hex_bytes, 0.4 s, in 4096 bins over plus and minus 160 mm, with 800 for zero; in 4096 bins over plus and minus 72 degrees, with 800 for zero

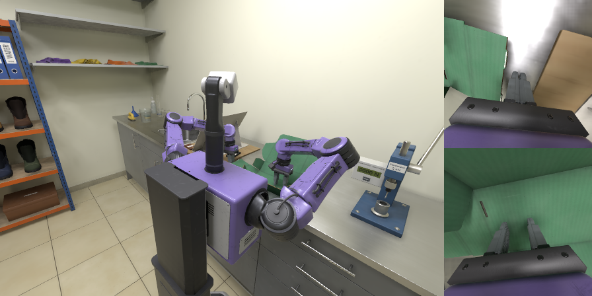R 317 564 899, 1 100 0, -73 0 68, 39. L 70 563 1130, 10 99 -9, -72 13 68, 3. Base. Camera 579, 1 37 93, 100 -2 0

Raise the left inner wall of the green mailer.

8008008008008008009418166DB6F390C80D80FEDA800800800
